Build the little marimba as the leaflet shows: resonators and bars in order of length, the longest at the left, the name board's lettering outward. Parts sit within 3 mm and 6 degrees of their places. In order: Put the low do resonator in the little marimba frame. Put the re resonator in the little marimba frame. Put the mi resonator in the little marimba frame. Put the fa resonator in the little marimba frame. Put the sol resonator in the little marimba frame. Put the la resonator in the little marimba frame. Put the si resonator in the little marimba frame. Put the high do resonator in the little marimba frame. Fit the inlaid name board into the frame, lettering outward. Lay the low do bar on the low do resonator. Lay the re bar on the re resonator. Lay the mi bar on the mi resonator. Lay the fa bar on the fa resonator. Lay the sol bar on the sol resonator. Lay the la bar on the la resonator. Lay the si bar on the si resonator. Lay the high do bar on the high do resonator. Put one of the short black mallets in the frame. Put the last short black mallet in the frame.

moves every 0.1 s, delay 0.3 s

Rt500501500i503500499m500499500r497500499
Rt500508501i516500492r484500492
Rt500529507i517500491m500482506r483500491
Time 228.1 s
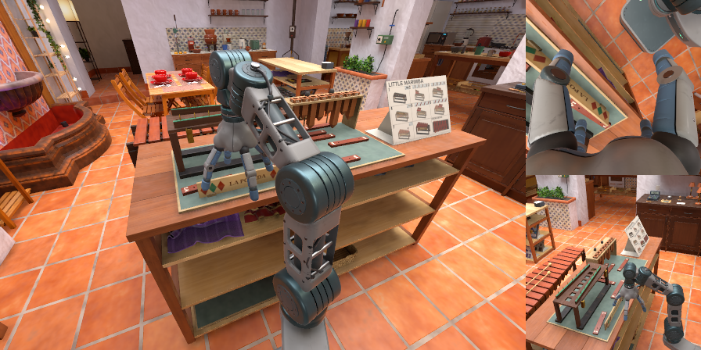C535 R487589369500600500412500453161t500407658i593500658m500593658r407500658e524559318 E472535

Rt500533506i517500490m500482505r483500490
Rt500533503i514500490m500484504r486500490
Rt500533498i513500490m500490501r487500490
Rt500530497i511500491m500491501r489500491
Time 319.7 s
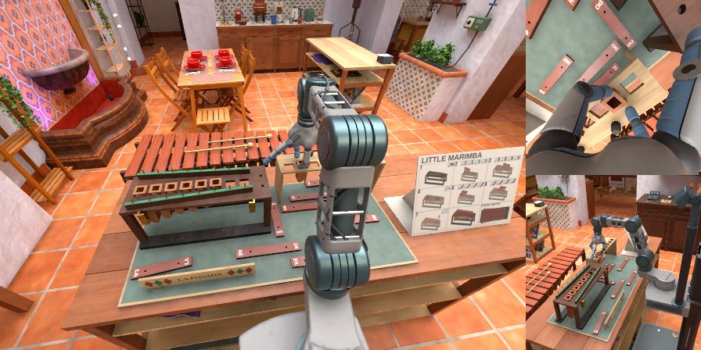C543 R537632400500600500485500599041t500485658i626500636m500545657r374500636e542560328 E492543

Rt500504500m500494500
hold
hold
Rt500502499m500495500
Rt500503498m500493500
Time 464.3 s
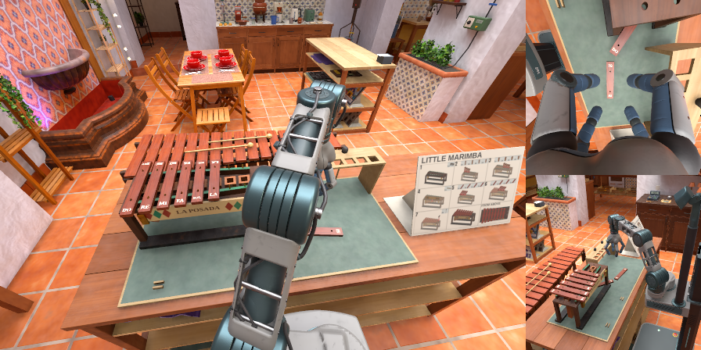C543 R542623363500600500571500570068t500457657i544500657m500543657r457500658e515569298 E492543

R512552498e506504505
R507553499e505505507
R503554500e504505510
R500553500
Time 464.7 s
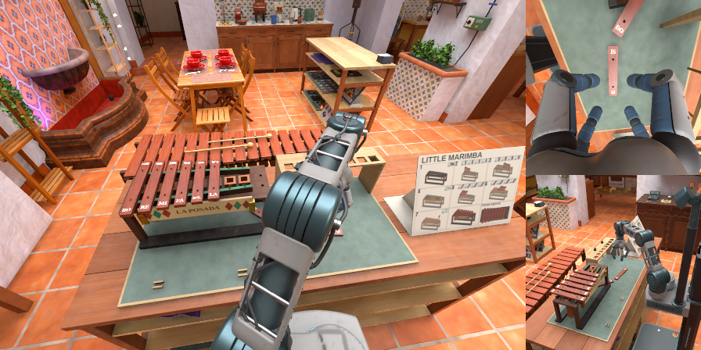C543 R554643360499600500572501570068t500456657i544500657m500543657r457500658e520570298 E492543

R499543500
R500531499
R500516499
hold
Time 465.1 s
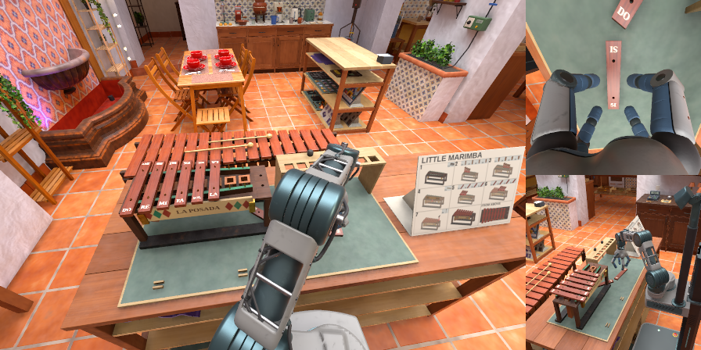C543 R555666360499600499572501570068t500456657i544500657m500543657r457500658e522573303 E492543

hold
hold
R500507501
R500515501
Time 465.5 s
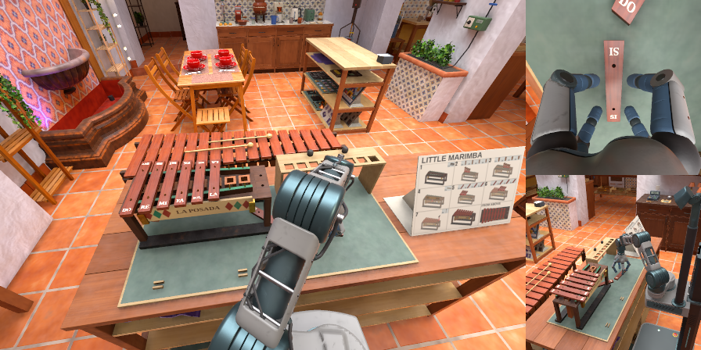C543 R555672360500600500572500570068t500456657i544500657m500543657r457500658e523574304 E492543

R500517500
R500513499
R500507500
hold
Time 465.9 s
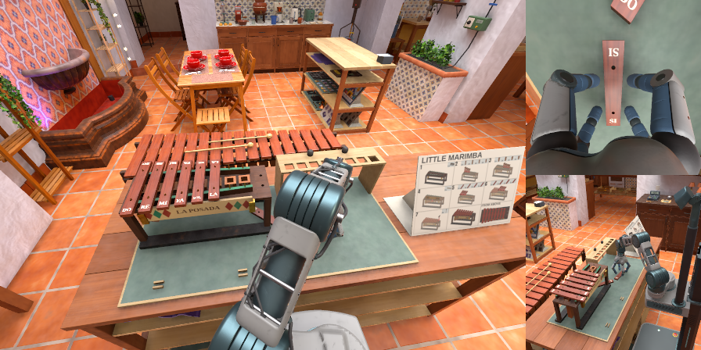C543 R555677360500600500572501570068t500456657i544500657m500543657r457500658e523576306 E492543

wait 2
Rt500505500i496500501m500495500r506500500
hold
R500501500t500505500i496500500m500495500
Rt500505500i494500500m500495500r506500500
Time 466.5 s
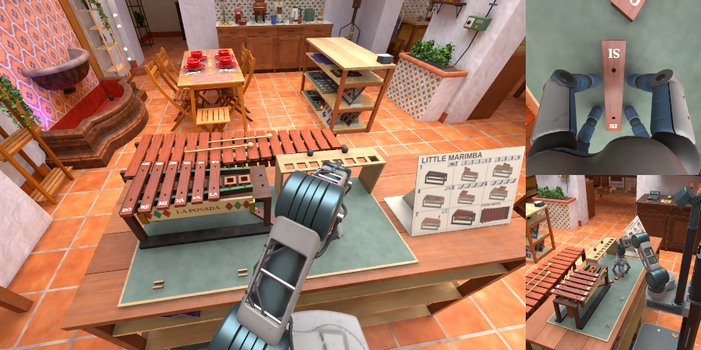C543 R555678360500600500572500570068t500457657i544500657m500543657r456500658e524577306 E492543

Rt500505500i494500500m500495500r506500500
Rt500505500i495500500m500495500r506500499
Rt500505500i495500500m500495500r507500499
Rt500500499i494500500m500501500r507500499
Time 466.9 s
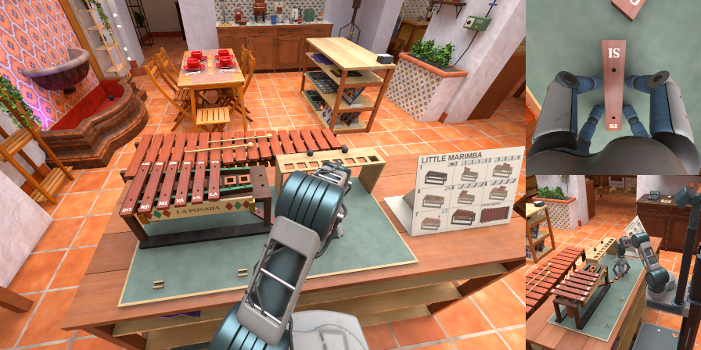C543 R555678360500600500572500570054t500464657i538500658m500537657r461500658e524577306 E492543

Rt500501500i499500500m500499500r501500500
Rt500509497i488500496m500487496r511500496
Rt500517494i477500490m500475490r522500491
Rt500521491i469500485m500469485r530500486
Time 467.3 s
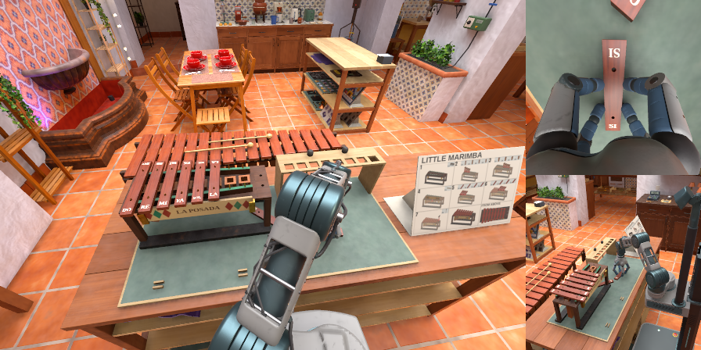C543 R555678360500600500572500570050t500466657i534500658m500535658r466500658e524577306 E492543

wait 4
R500498500
R500487500
R501475500500498500500
R500470500500491500500
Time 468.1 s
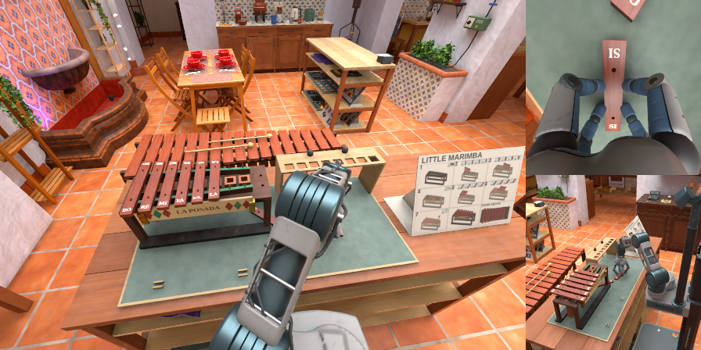C543 R555678360500600500572500570043t500469657i532500657m500531657r468500657e524577306 E492543

R500471500500484500500
R500471501500481500500e496495491
R500470500500481500500
R499470500500481500500
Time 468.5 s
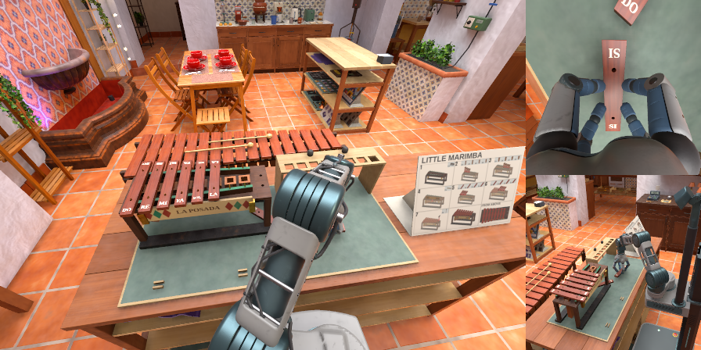C543 R555668360500600500565500576043t500469657i532500657m500531657r468500657e522572303 E492543

R497471501500481500500
R496472501499481500500
R495472501499481500500
R494473502500481500500
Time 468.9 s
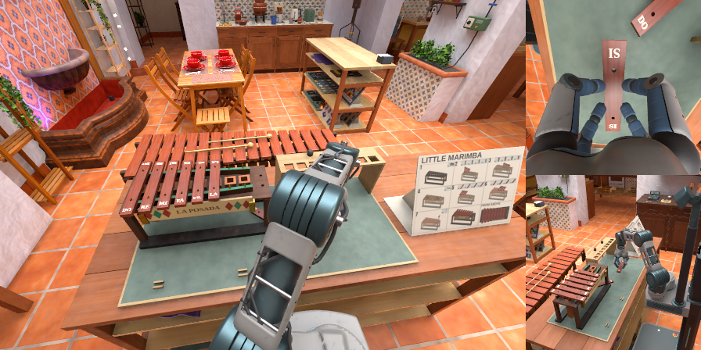C543 R555656360500600500541500591043t500469657i532500657m500531657r468500657e520570300 E492543

R493475502500481500500
R491476502500481500500
R490476503500481500500
R489477503500481500500
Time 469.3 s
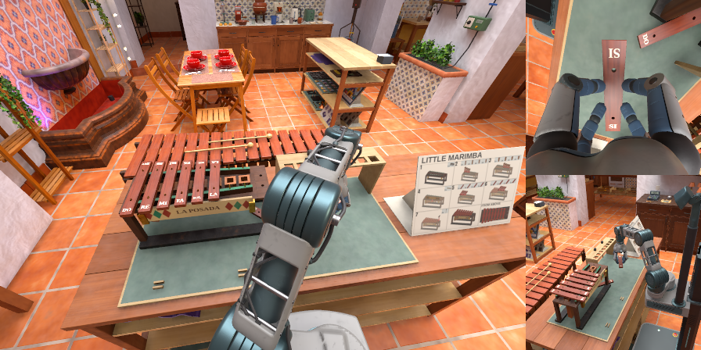C543 R553644360500600500514500599043t500469657i532500657m500531657r468500657e517567298 E492543

R487479503500481500500t500518492m501471485r527500487
R485480503500481500500m501471485
R483480504499481500500m501471485e494501501
R476478506499481500500m501471486e492503501
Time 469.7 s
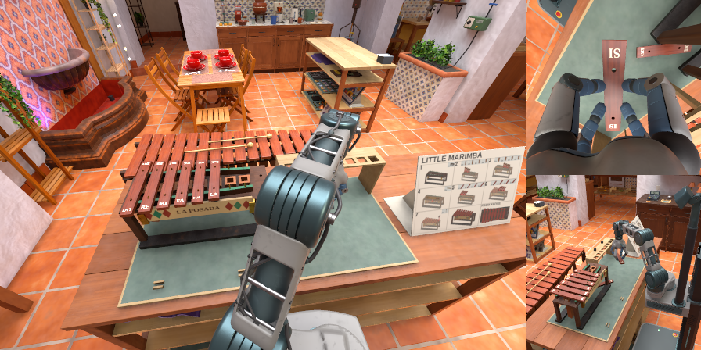C543 R548634362500600500485500599043t500469657i532500657m500531657r468500657e515565297 E492543

R467477508500482500500m502471486
R458478510500484500500m502471485
R452481512500485500500m502471485
R448487513500486500500i470500485m502471485
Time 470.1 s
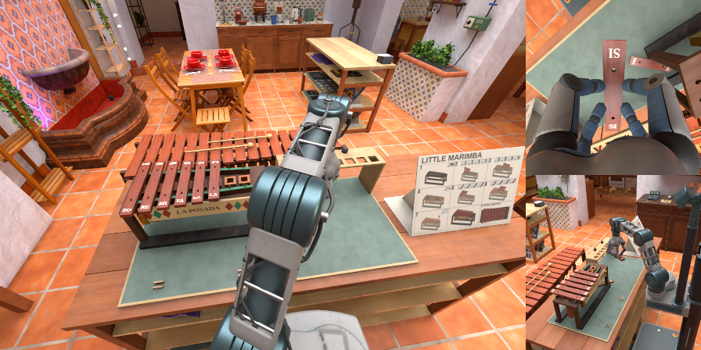C543 R539625364500600500458500591043t500469656i532500657m500531657r468500657e511566297 E492543

R447491513500488500500m502471485
R446496513500489500500m502471485e484508510
R445499513500490500500m502471485e481511512
R445501512500490501500m502471485e479512513
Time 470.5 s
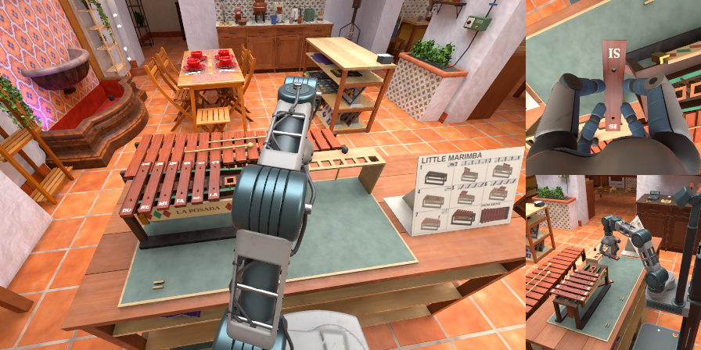C543 R518618368500600500440500580043t500469656i532500657m500531657r468500657e504565299 E492543

R445501512500490501500m502471485
R447501513500490500500m502471485
R452502513500491500500m502471485
R465505509500493501500m502471486
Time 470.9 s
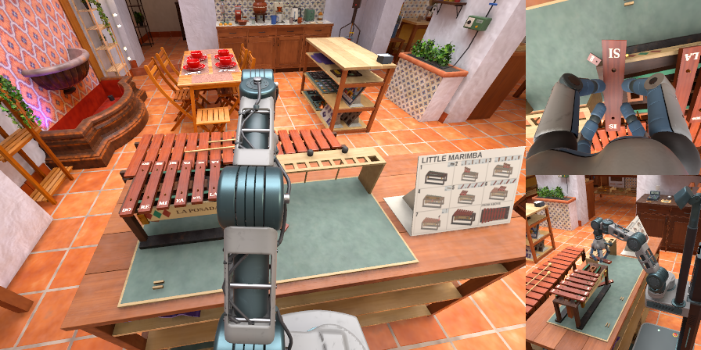C543 R495618374500600500428500569043t500469656i532500657m500531657r468500657e496569305 E492543

R479508505501496501500m502471486
R492506502m502471485
Rm502471485
Rt500518493m502471486
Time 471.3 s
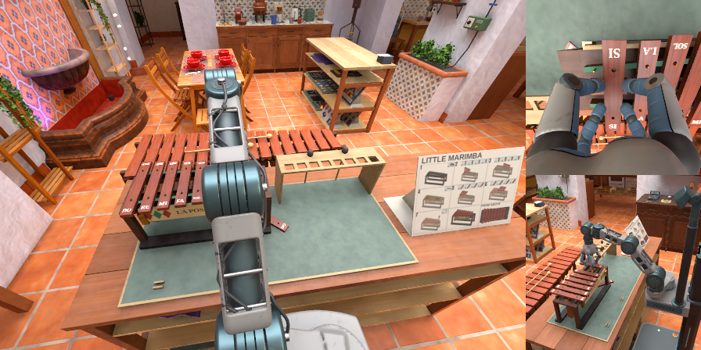C543 R477619378500600499420501561043t500469656i532500657m500531657r468500657e491572310 E492543

Rm502471486
Rm502471485
Rm503471485
Rm503471485
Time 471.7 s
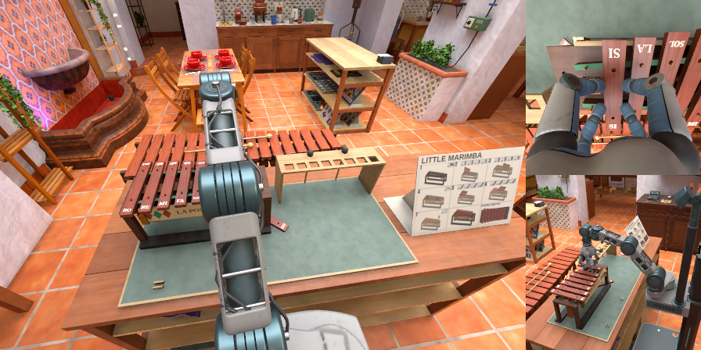C543 R476621378500600500420500560043t500469657i532500657m500531657r468500657e490572309 E492543

R500502500500499500500m503471485
R500505500500498500500m503471485
R500508500m503471485
R500510500m503471485
R500509500m503471485
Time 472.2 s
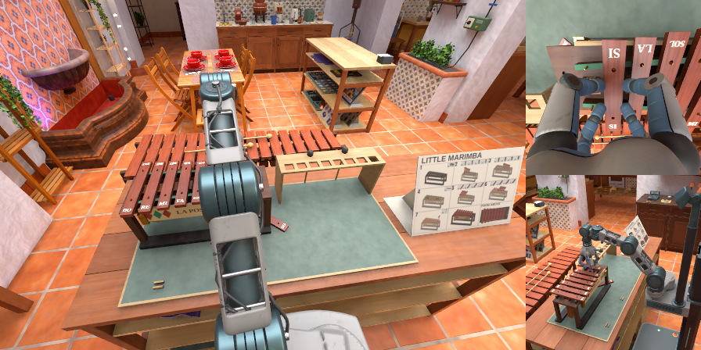C543 R476621378500600500420500559043t500469657i532500657m500531657r468500657e490572309 E492543

Rm503471486
R501501500m503471486
Rm503471485
Rm503471485
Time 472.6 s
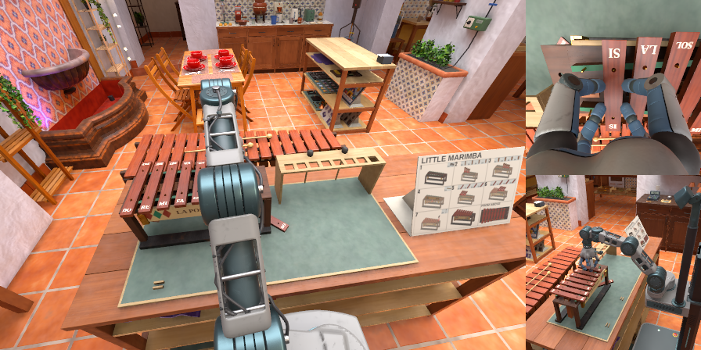C543 R476625378500600500419500559043t500469657i532500657m500531657r468500657e490573309 E492543

Rt500514495i477500490m502478490r521500491
Rt500505498i492500497m501492497r507500497
Rt500499500i501500500m500501500r499500500
Rt500497500i503500500m500503500r497500500
Rt500496500i504500500m500504500r496500500
hold
Rt500498500i503500500m500502500r498500500
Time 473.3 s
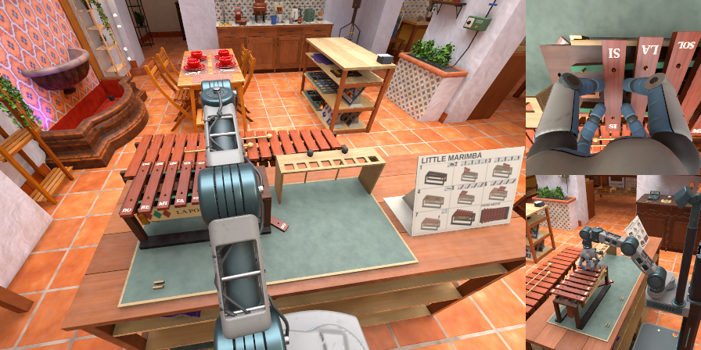C543 R476625378500600500419500559048t500467657i534500657m500534657r466500657e490573309 E492543

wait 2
R500499500i503500500m500502500
hold
R499498500m500501500
R499497500
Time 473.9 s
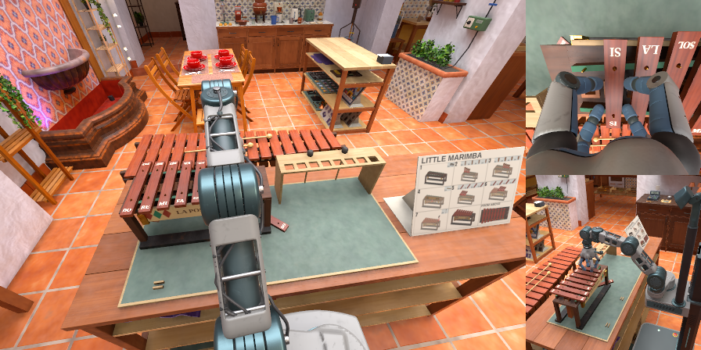C543 R476625378500600500419500559054t500463657i537500657m500536657r463500657e490573309 E492543

R500498500
Ri501500500
Ri499500500
Rt500499500i499500500m500501500r499500500
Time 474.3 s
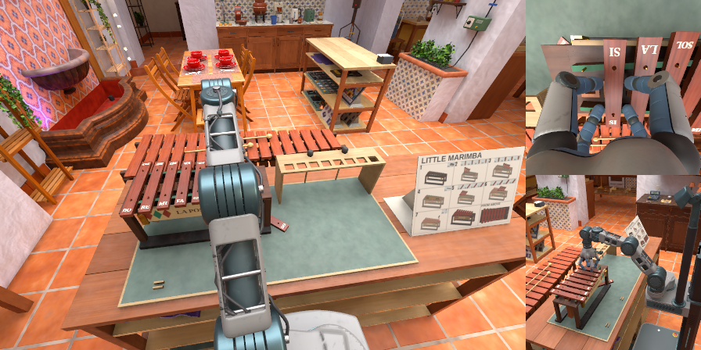C543 R476624378500600500419500559055t500463657i539500657m500537657r463500657e490572309 E492543

Rt500498500
R500496500
R500490500i501500500m500501500r499500500
R500487500
R500487500
R501491500
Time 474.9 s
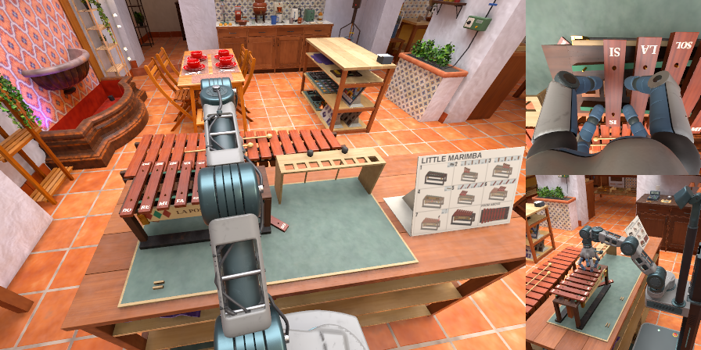C543 R476623378500600500419500559058t500462657i538500657m500538657r462500657e490572309 E492543

R500496500
hold
hold
hold
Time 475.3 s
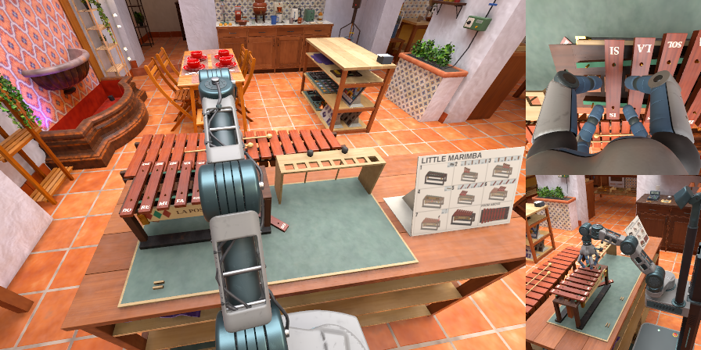C543 R476618378500600500419500559058t500461657i539500657m500539657r461500657e490571310 E492543

Rt500506503i512500502m500507501r488500502
hold
Rt500507502i512500501r488500501
Rt500510500i512500501m500502500r488500501
Rt500511499i512500500r488500500
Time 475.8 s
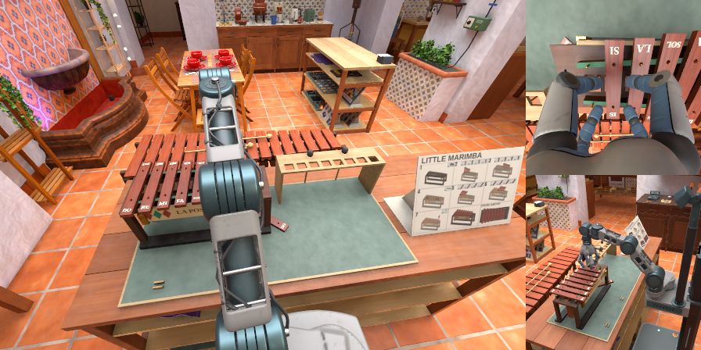C543 R476618378500600500419500559059t500465659i547500658m500543658r453500659e490572310 E492543

Rt500512498i512500500r488500500
Rt500510498i512500500r488500500
Ri512500499r488500499
Ri512500499r487500499
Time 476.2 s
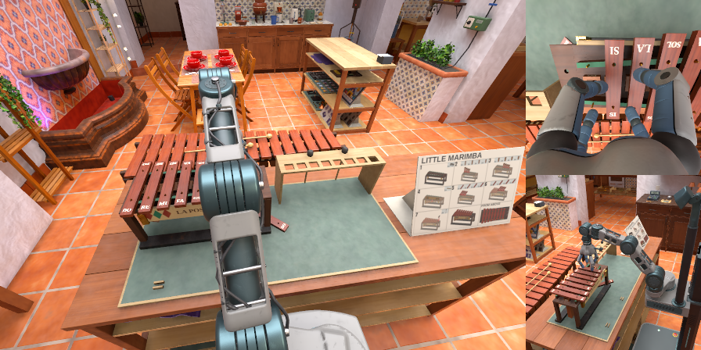C543 R476618378500600500419500559050t500476659i559500659m500545658r442500659e490572310 E492543

Ri512500498r488500498
Ri512500498r488500498
Ri512500497r488500497
Ri512500497r488500497
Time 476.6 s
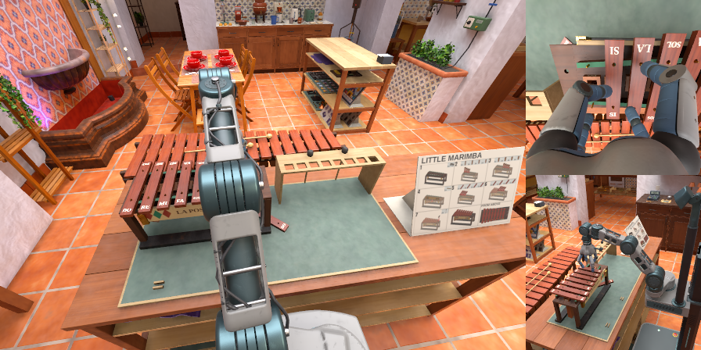C543 R476618378500600500419500559042t500484658i574500658m500545658r425500658e490572310 E492543

R504500498500497500500i512500496r488500496e501502498
R511500496500492500500i512500496r488500496
R519499493500488500500i512500495r488500495
R526499492500484500500i512500495r488500495
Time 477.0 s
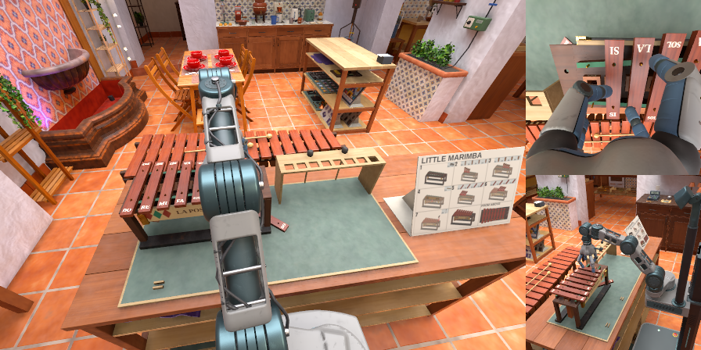C543 R476618378500600500418500557042t500484658i589500655m500545658r411500655e490572309 E492543

R529500490500482500500i510500496r489500495
R529500490500481500500i507500497r491500496
R529499490500481499500i506500497r493500497
R529500490499481499500i506500497r494500497
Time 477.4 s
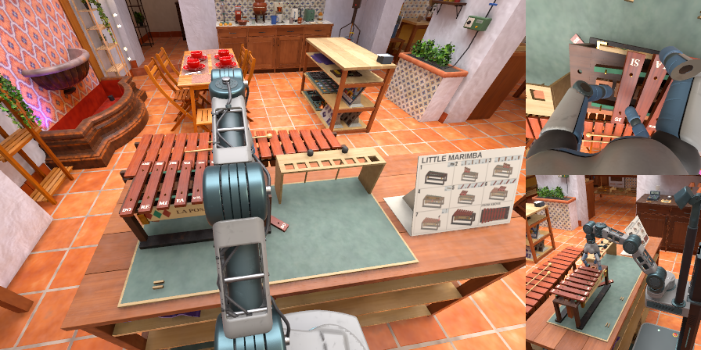C543 R486618375500600500408500538042t500484658i602500649m500545658r397500649e494569305 E492543

R529500490499481500500r495500497e509496490
R529500490500481500500i504500498r495500497e509497490
R528500490500481500500i504500498r496500498
R528501490500481499500
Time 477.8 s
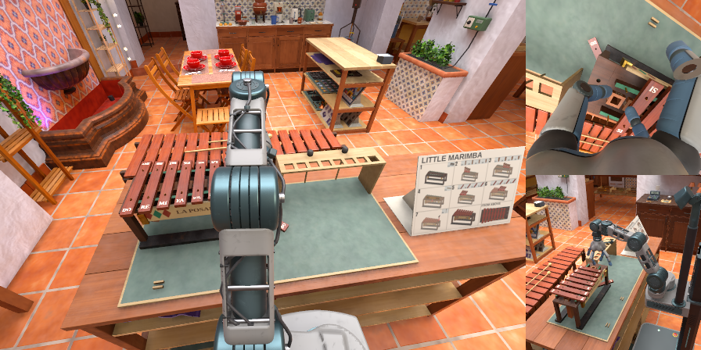C543 R499618371500600500401500511042t500484658i609500646m500545658r390500646e498566300 E492543

R527502492500482500500i504500498r496500498
R525503492500482500500i504500498r496500498
R524504492500481500500i504500498r496500498
R522505493500481500500i504500498r496500498
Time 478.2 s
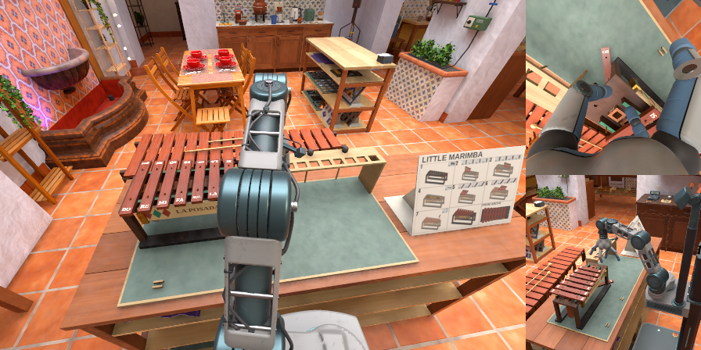C543 R510618367500600500401500483042t500484658i612500645m500545658r386500644e503563296 E492543

R521505493500482500500i504500498r496500497
R520506493500482500500i504500498r495500497
R519508494500481500500i504500497r495500496
R517509494500481500500i505500496r495500496e507512494
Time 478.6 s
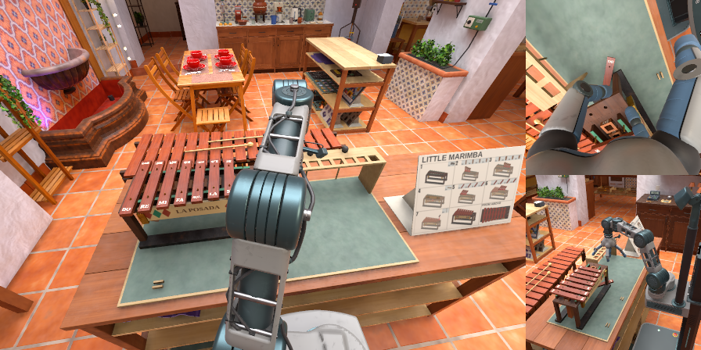C543 R520620363500600500410500456042t500484658i618500642m500545658r380500641e507563293 E492543

R516510494500482500500i505500496e507511494
R515509494500482500500e507509495
R519516495500485500500i503500497e508510496
R524527493500491499500e506505495
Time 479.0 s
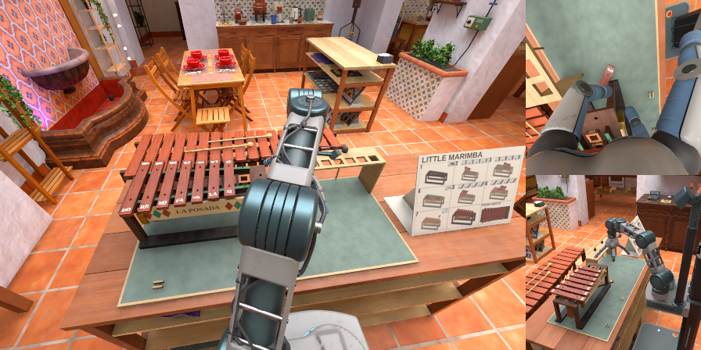C543 R527624361500600500426500433042t500484658i623500638m500545658r374500636e510567291 E492543

R527538491e506500496
R524546492e505497500
R517552494501501500500e505498503
R511554496502501502500e507500506
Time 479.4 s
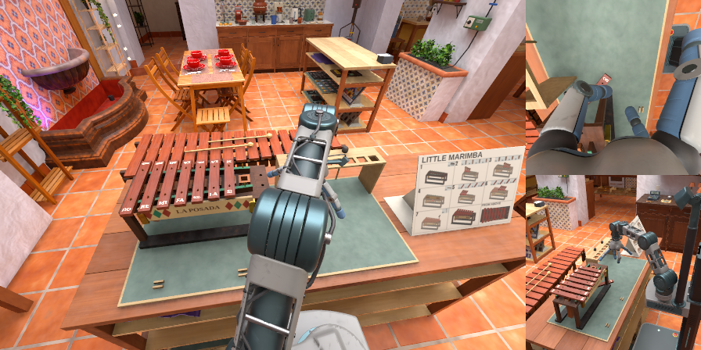C543 R537636358500600500437500422042t500484658i623500638m500545658r374500636e514569290 E492543

R505552498503500503500e507501509
R499549501504500504500
R490541507504500504500
R481530512
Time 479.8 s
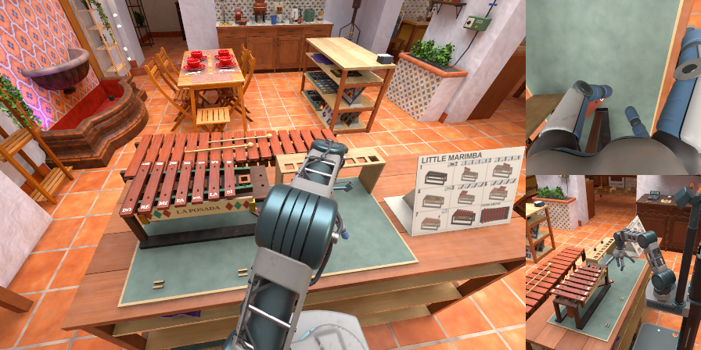C543 R542658356497600502436500423042t500484658i623500638m500545658r374500636e516569293 E492543

R475519517
R473511518
R476506516
R479503515
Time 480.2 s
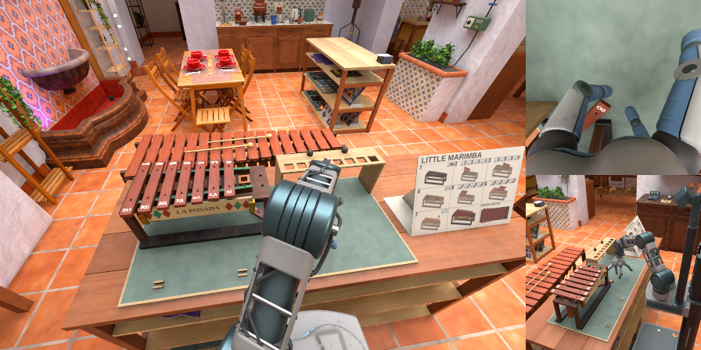C543 R535672361493600505437500423042t500484658i623500638m500545658r374500636e517573298 E492543

R485502511
R493501505
hold
hold
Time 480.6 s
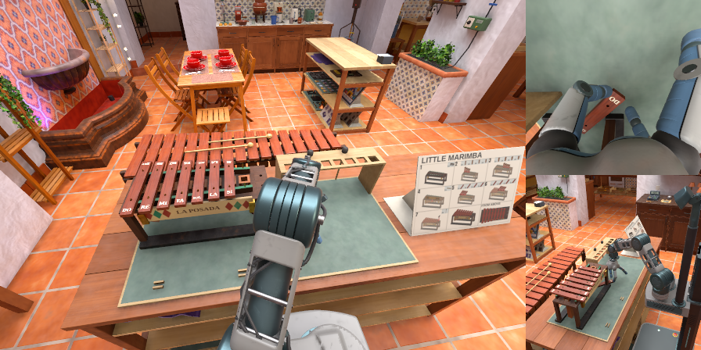C543 R526674367494600505436500423042t500484658i623500638m500545658r374500636e514575302 E492543

R500505500
R500509500
R500510500
R501508500
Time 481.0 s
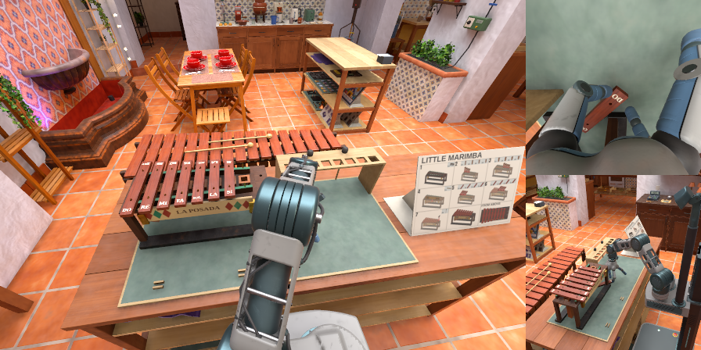C543 R526675367494600505436500423042t500484658i623500638m500545658r374500636e513576302 E492543

hold
R500501500
hold
hold
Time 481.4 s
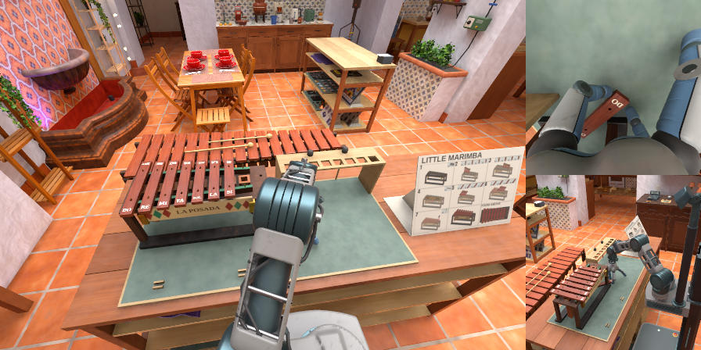C543 R526678367494600505436500423042t500484657i623500638m500545658r374500636e514577304 E492543

hold
Rt500506500m500492500
hold
Rt500507500
Rt500506499
Rt500506499m500497500
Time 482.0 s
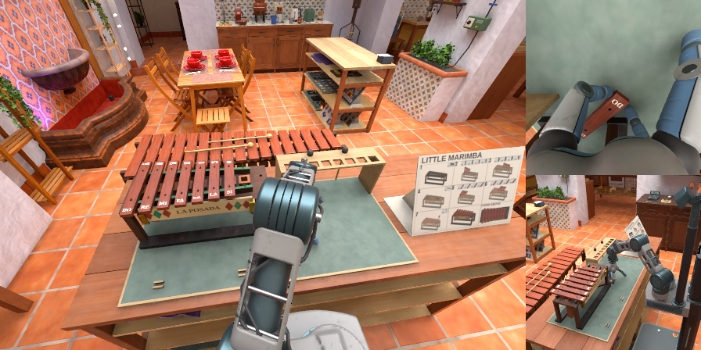C543 R526678367494600505436500423032t500488658i623500638m500540658r374500636e514577304 E492543

Rt500506498m500495499
Rt500504497m500493498
Rt500502496m500491497
Rt500498498m500489497
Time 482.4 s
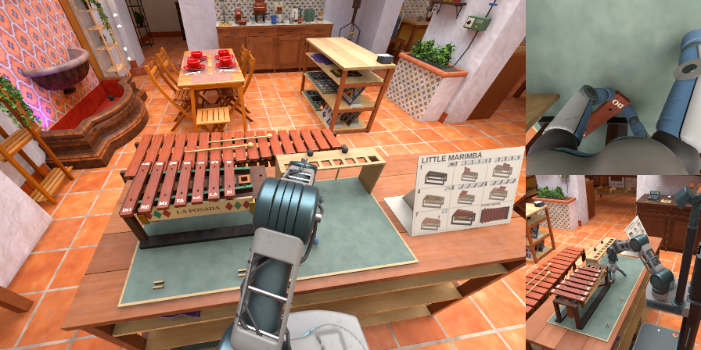C543 R526678367494600505436500423029t500492658i623500638m500540658r374500636e514577304 E492543

Rt500499498m500488497
Rt500500499
hold
hold
